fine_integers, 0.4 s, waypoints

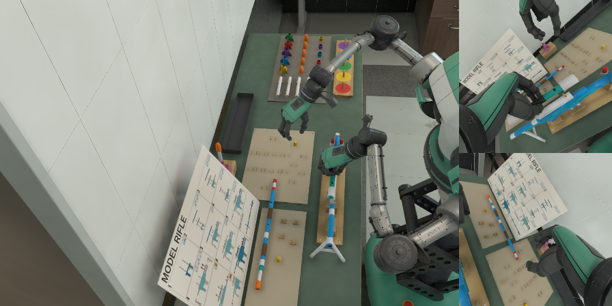R 548 -110 1068, 1 0 -100, 87 49 1, 36, tips 15 21 124, 24 72 125, 6 72 125, -10 40 66, -21 39 60. L 428 34 1036, 0 -1 -100, -98 18 0, 11, tips 15 -31 124, 23 -58 125, 6 -57 126, -9 -40 61, -20 -38 57. Base. Camera 540 981 2188, 15 -66 -74, -99 -9 -12
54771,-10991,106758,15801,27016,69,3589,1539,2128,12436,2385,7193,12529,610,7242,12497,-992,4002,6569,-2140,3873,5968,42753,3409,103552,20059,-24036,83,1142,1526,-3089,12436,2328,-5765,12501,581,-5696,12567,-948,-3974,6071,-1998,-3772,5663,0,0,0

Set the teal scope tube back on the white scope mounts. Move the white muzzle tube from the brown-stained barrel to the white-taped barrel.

54755,-10952,106752,15805,27001,66,3582,1552,2131,12437,2384,7198,12527,609,7247,12494,-1003,4006,6541,-2112,3874,5969,42256,2871,101720,20303,-23829,52,0,1608,-4192,12149,2269,-5365,12405,564,-5117,12280,-963,-3991,6014,-1978,-3841,5643,-7,17,-5
